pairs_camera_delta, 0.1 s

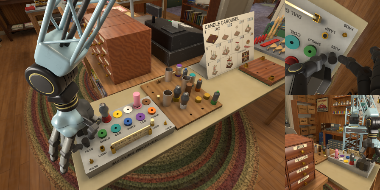R -202 158 541, 1 75 66, -60 54 -60, 27, tips 0 -27 175, 30 102 173, 0 24 178, -30 100 174. Camera 560, -3 -73 -68

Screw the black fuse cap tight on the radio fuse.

position x=+0 y=+0 z=+0 rotation rx=-0.4 ry=-8.1 rz=-7.5 grip=-8 thumb thumb_x=+0 thumb_y=+4 thumb_z=+0 index index_x=+0 index_y=+22 index_z=-16 middle middle_x=+0 middle_y=-4 middle_z=+0 ring ring_x=+0 ring_y=+25 ring_z=-17
